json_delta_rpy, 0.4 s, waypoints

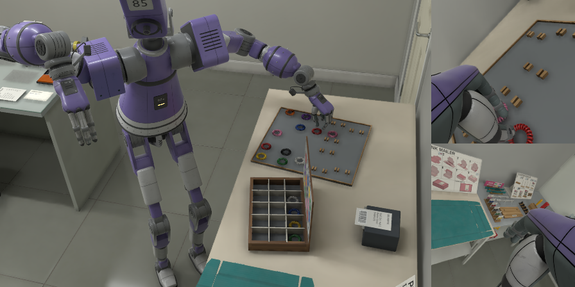R 431 -321 572, 0 0 -100, 100 0 0, 96, tips 15 -12 123, 21 106 124, 4 106 125, -13 107 122. L 194 619 52, 0 0 -100, -92 -40 0, 5, tips 15 -32 125, 15 -61 125, 6 -44 75, -10 -40 66. Base. Camera 1574 -434 1397, -71 30 -64, 43 90 -6

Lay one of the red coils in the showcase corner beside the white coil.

{"right": {"position": {"x": 0.0, "y": -0.1, "z": 0.0}}, "left": {"position": {"x": 0.2, "y": -0.7, "z": -29.9}, "rotation": {"roll": 0.2, "pitch": 0.0, "yaw": 0.0}, "grip": 0.05, "thumb": {"thumb_x": -0.3, "thumb_y": -0.3, "thumb_z": 0.0}, "index": {"index_x": -0.4, "index_y": -0.3, "index_z": 0.0}, "middle": {"middle_x": 0.0, "middle_y": 0.1, "middle_z": 0.0}, "ring": {"ring_x": 0.0, "ring_y": 0.0, "ring_z": 0.1}}}
